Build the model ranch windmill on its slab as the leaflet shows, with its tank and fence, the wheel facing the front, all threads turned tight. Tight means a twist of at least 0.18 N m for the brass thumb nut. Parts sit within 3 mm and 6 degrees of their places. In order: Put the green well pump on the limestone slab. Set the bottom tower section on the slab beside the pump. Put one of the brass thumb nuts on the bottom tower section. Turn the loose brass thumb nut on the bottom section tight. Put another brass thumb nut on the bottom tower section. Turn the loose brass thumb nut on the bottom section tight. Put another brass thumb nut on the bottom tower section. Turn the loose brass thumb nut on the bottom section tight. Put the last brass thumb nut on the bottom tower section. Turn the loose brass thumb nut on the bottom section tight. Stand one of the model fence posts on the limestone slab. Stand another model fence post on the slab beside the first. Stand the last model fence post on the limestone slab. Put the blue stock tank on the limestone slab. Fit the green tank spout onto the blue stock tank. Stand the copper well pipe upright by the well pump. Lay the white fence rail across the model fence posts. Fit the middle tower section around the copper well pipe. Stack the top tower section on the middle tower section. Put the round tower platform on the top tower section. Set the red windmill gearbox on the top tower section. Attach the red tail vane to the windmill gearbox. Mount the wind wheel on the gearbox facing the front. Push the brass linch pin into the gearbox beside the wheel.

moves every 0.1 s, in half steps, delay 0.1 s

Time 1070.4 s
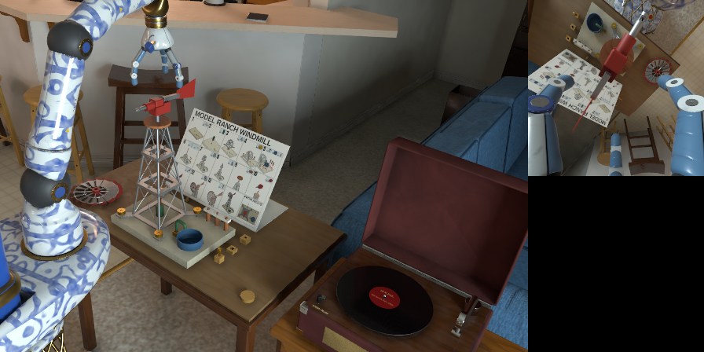C531 R432632604505600501416504554124t500430647i561535647m439535647e399591532

R412526540499496503500t500505500i489494500m511494500
R414542537499496503500t500504500i489494500m511494500
R424560529499494503500t500506500i490494500m510494500
R433574520t500507500i490494500m510494500
R438580515501496502500t500508500i489494500m511494500
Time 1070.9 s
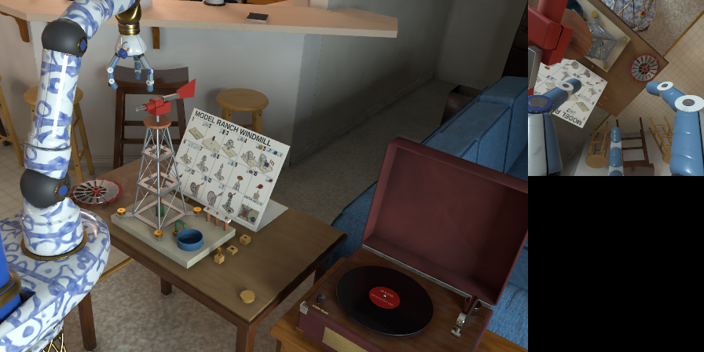C531 R411646614503600500414503551095t500439647i546526647m454527647e395591534

R442584512501496502500t500509500i490494497m510494497
R446586512t500509499i490494492m510494492
R448586511499498503500t500509499i490494488m510494488
R451590512t500509500i490494489m510494489
R452592511t500511495i490494493m510494493
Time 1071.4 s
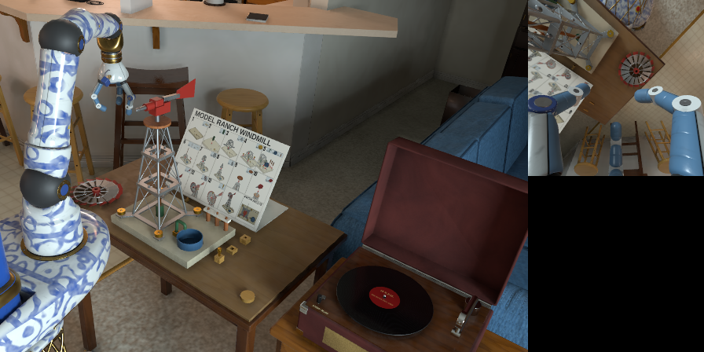C531 R396670618502600500413502549061t500453646i529517636m471517636e393592538

R456592509501500502500t500512491i496498497m504498497
R459590509t500512488i498499499m503499499
R460594508t500512491i498499500m502499500
R462596507t500509495
R466596507t500501502i497498499m503498499
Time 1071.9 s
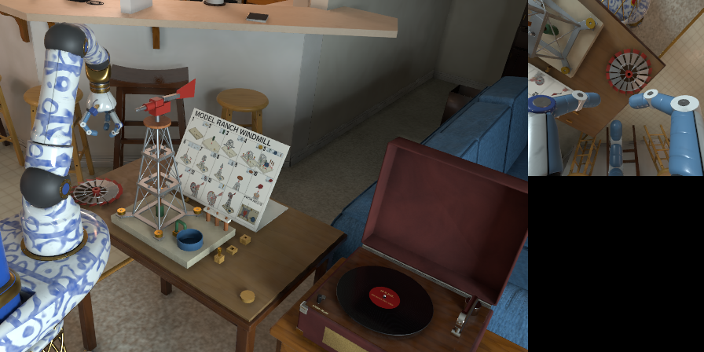C531 R385695620502600500413501549040t500471633i524514633m477514633e392597548

R469598507501500502500t500498502i493496497m507496497
R471600506t500498499i499500500m500499500
R474598504t500503497
R479598504t500504497
R482594504
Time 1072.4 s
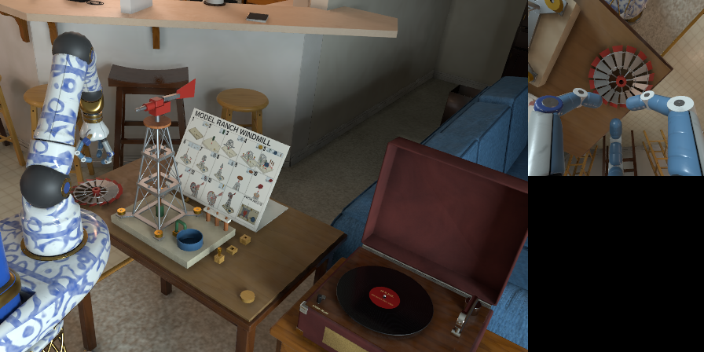C531 R378722622501600500412501548036t500472633i521513632m478512632e390607563

R486582504503502501500t500502500i501500500
R489568502
R494552499
R497534499
R500516500500500500500
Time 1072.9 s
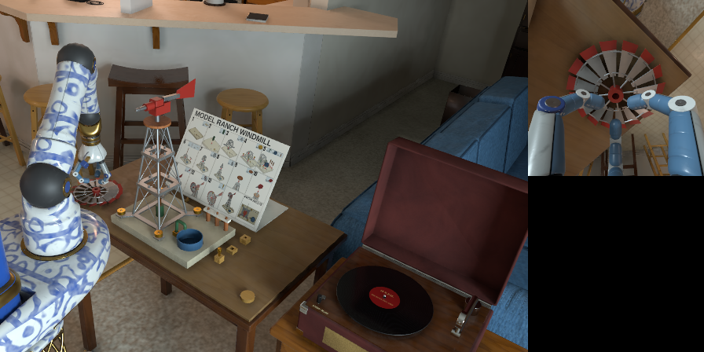C531 R375739623501600500413500549036t500474633i522513633m477512633e388616571

hold
hold
hold
hold
R501518502
R502536503
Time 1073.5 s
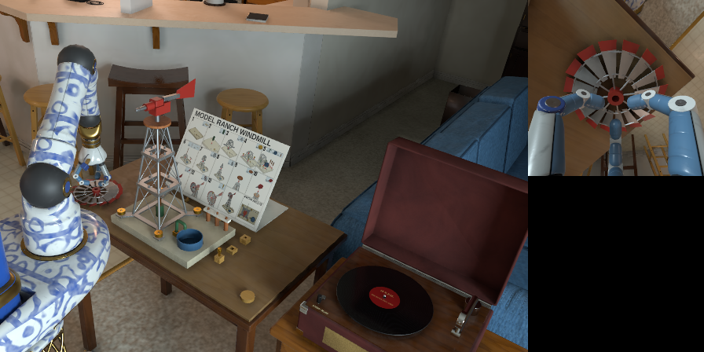C531 R375741623501600500413500549036t500474633i522513633m477512633e388617572

R502538503
R501532502
R500518500
hold
hold
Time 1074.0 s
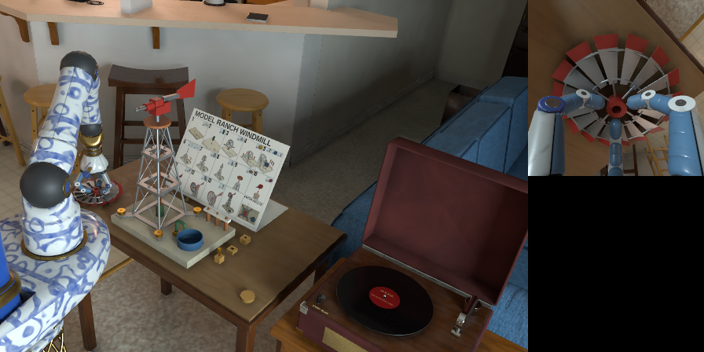C531 R375748624501600500413500549036t500474633i522513633m477512633e388622576

hold
hold
R499502498
hold
R500504500
R500504500m500501500
R500500500
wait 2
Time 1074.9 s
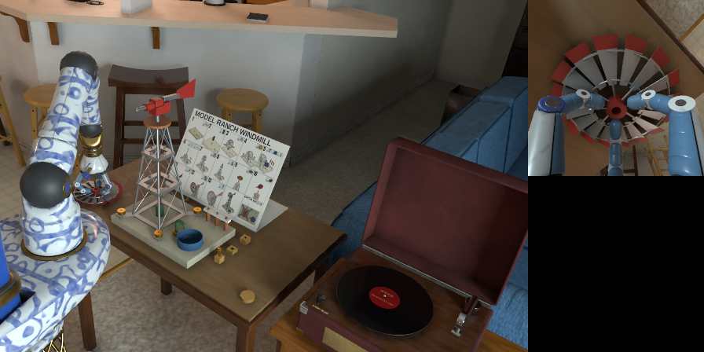C531 R375748624501600500413500549035t500474633i522513633m478513632e387622576

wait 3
Rt500501500i499499500m501500501
R502500499t500505500i496498500m504498501
hold
Rt500504500i496498500m504497500
Rt500503500i496498500m504497500
Rt500503500i496497500m504497500
Rt500503500i500500499m504498500
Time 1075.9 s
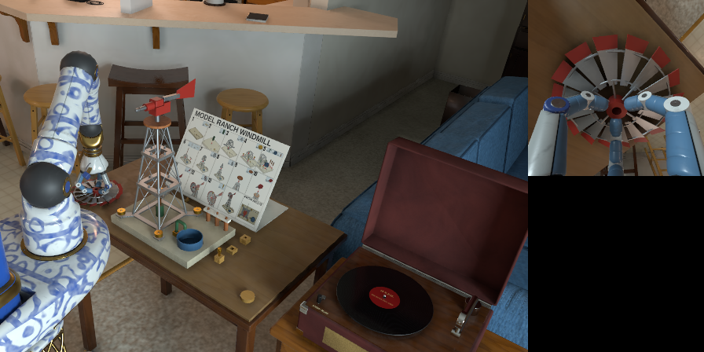C531 R375748624501600500413500549024t500480633i518510633m483509633e388622576

R500502500t500500499i498499498m502499499
Rt500503497i493496496m506497496
Rt500506495i489494493m509495493
Rt500506496m509495494
R500498500t500504498i492496496m507497496
R500498500
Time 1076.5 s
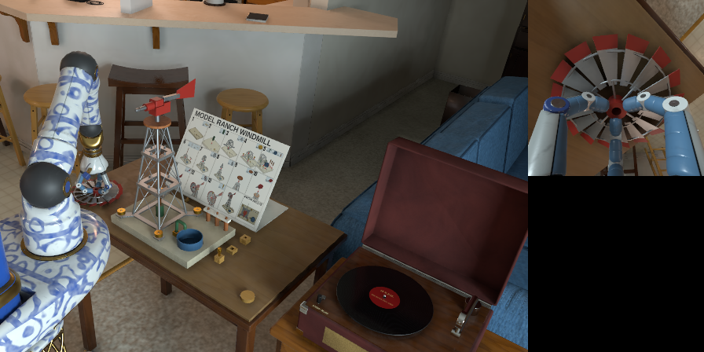C531 R375749624501600500413500549022t500481632i517510632m484509632e388622576

hold
Ri493496496
R500498500
R500482500
R500460500
R502442499
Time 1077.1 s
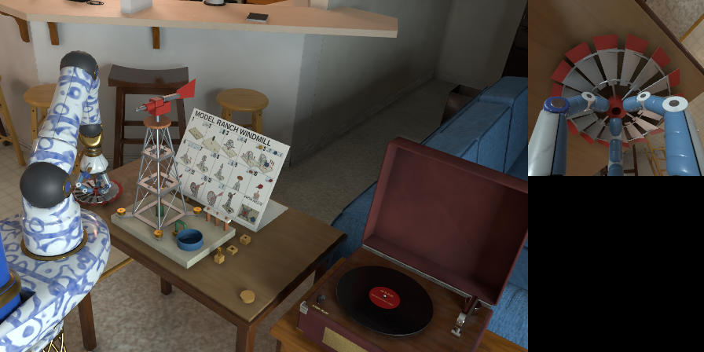C531 R375746624501600500413500549022t500481632i517510632m484509632e388619574

R501434497i492496496
R501442490t500505497i491495495m508496495
R501456478500500500500i490495494m509495494
R501472457t500506497i490494494m510495494
R503488437
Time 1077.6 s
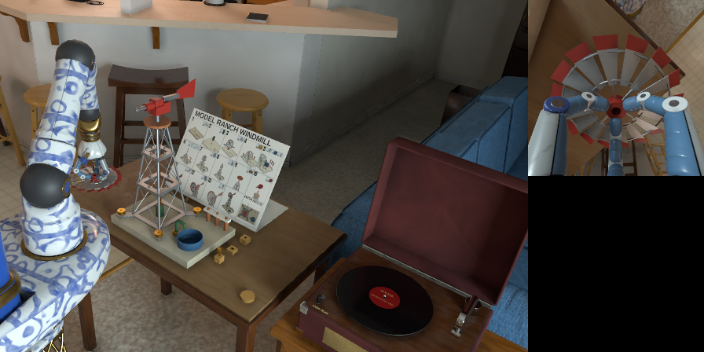C531 R376732620501600501413500549022t500481632i517509632m484509632e389609565

R505498424t500506496
R503500418
R502500423t500505497i491495495m509496495
R503500432i492496495m508496495
R503500451t500504498i493497496m507497496
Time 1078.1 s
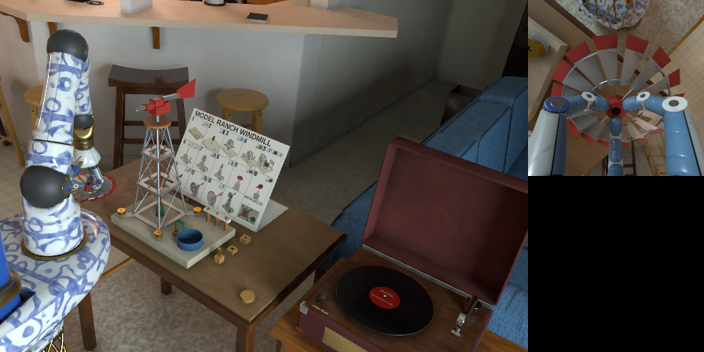C531 R376731600500600501413500549022t500481632i517509632m484509632e388601555

R503500463
R502500480
Ri493496496
hold
hold
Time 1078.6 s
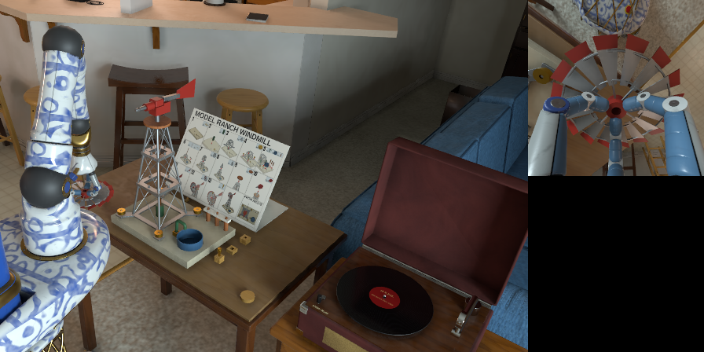C531 R376732593500600501413500549022t500481632i517509632m484509632e388600553

R499498498
B498498500
B495492500
B491486500
B487480500
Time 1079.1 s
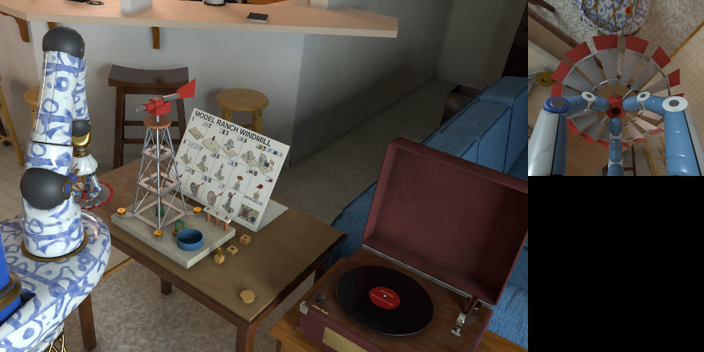C531 R378731590500600501413500549022t500481632i517509632m484509632e390600550

B482474500
B479469501
B477465501
B475462500
B472459500
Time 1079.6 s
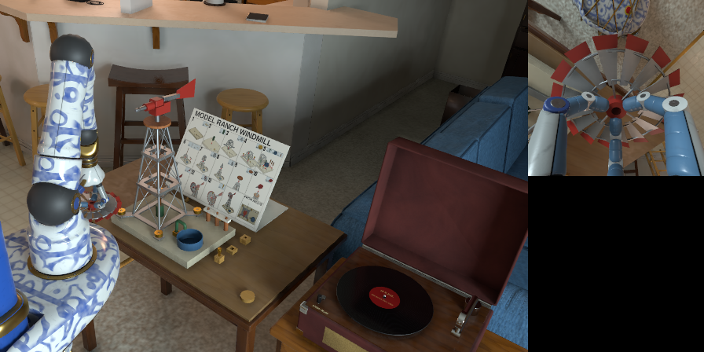C531 R389731573500600501413500549022t500481632i517509632m484509632e401600533

B471457501
B471456501
B471457500
B471458500
B474461500
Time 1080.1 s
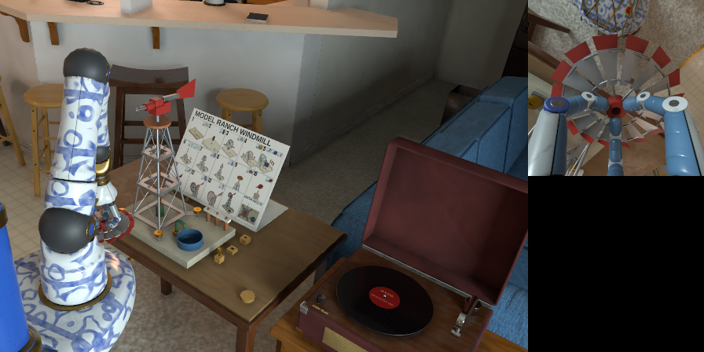C531 R404731549500600501413500549022t500481632i517509632m484509632e416600509

B476463500
B479468500
B482474501
B485478501
B489484500
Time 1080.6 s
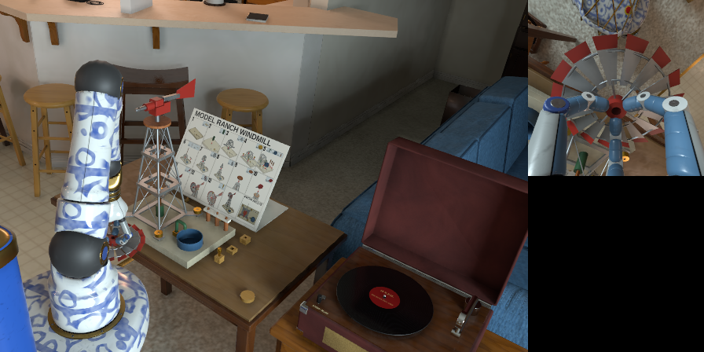C531 R415731533500600501413500549022t500481632i517509632m484509632e426600493

R501500502 B494491500
hold
hold
hold
hold
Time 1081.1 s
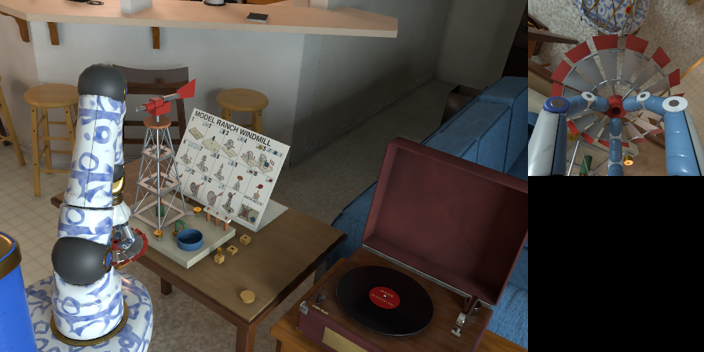C531 R416731531500600501413500549022t500481632i517509632m484509632e428600491

hold
R498484504499490491500
R497466507499480479500
R493448511497472469500m508497495
R494436513497466462500t500505497i492495495m509496494
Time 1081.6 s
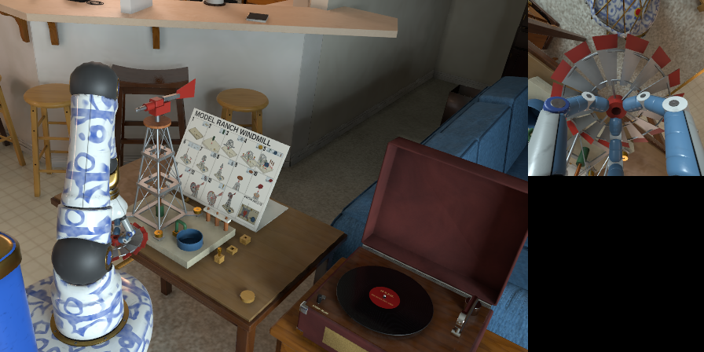C531 R416725533513599500408512537022t500481632i517509632m484509632e422597488

R495426515498460454500t500506497i491495495m510496494
R492420514497456450500t500506496i490495494m510495493
R492418517497454450500
R493416519497454450500
R493416519498454447500
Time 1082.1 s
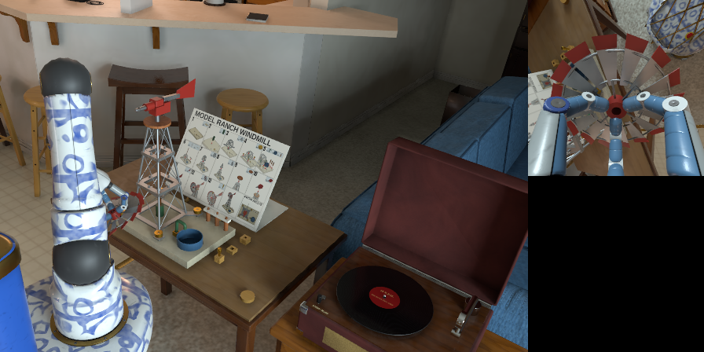C531 R415703537551585511414552500022t500481632i517509632m484509632e412594480

R492418521498454447500
R493418523498454447500
R494418525498454447500
R496418528499456449500
R497418533499456449500
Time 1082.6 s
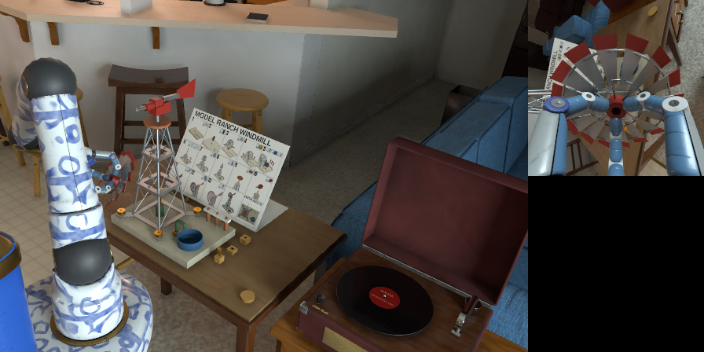C531 R415680544575555536454583469022t500481632i517509632m484509632e407593475

R499418533498454447500
R502418534498454447500
R507416538498454447500
R511420540497456450500
R515428543498458452500
